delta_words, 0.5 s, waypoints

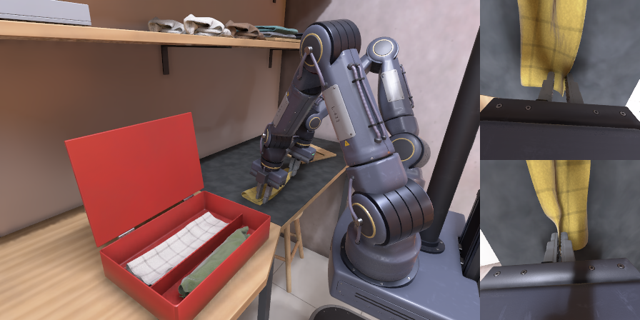R 216 437 964, -15 98 12, -76 -19 62, 4. L 86 455 792, -14 98 12, 76 19 -62, 18. Base. Camera 471, 1 38 93, 100 -2 0

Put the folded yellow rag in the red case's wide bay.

R right 0 tipaway 0 close 4 L left 4 away 4 tipaway 1 tipleft 1 close 9 B500500500
